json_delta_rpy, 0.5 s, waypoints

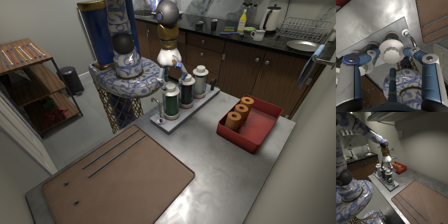R 409 -29 215, 1 0 -100, -83 -55 -1, 59, tips 0 -38 147, 34 17 147, -30 20 146. Base. Camera 818 -453 582, -53 52 -67, 73 69 -4

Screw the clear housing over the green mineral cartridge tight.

{"arm": {"position": {"x": -0.3, "y": 0.5, "z": 61.7}, "rotation": {"roll": -0.1, "pitch": 0.0, "yaw": 15.1}, "grip": 0.71, "thumb": {"thumb_x": 0.0, "thumb_y": -19.8, "thumb_z": 0.3}, "index": {"index_x": 17.0, "index_y": 11.6, "index_z": 0.0}, "middle": {"middle_x": -20.2, "middle_y": 9.1, "middle_z": 0.1}}, "base": {"forward": 0.1, "left": 0.2, "turn_left": 0.0}}
